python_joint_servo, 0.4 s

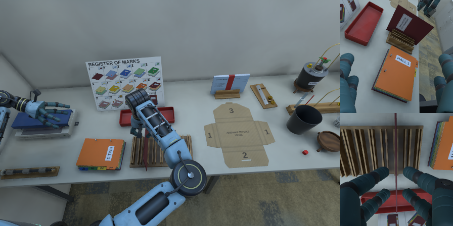R joints 78 56 -74 96 86 -94 -55, 501 -266 209, 0 5 -100, -7 100 5, 18, tips 18 -17 131, 19 17 131, -19 17 131, -19 -17 131. L joints 42 21 -12 75 -94 97 -127, 552 117 240, -1 -87 -49, -87 -24 43, 112, tips 19 66 131, 19 -66 131, -19 -66 131, -19 66 131. Torso joints 740. Base. Camera 106 -427 909, 58 6 -81, 6 -100 -3
right.servo_j([1.363, 0.971, -1.296, 1.680, 1.502, -1.645, -0.955])
right.gripper.move(0.018)
right.move_thumb(0.018, -0.017, 0.131)
right.move_index(0.019, 0.017, 0.131)
right.move_middle(-0.019, 0.017, 0.131)
right.move_ring(-0.019, -0.017, 0.131)
left.servo_j([0.724, 0.359, -0.205, 1.312, -1.638, 1.689, -2.223])
left.gripper.move(0.112)
left.move_thumb(0.019, 0.066, 0.131)
left.move_index(0.019, -0.066, 0.131)
left.move_middle(-0.019, -0.066, 0.131)
left.move_ring(-0.019, 0.066, 0.131)
torso.move(0.740)
base.move(0.000, 0.000, 0.000)

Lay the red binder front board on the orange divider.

right.servo_j([1.285, 0.964, -1.328, 1.675, 1.440, -1.559, -0.956])
right.move_thumb(0.018, -0.018, 0.131)
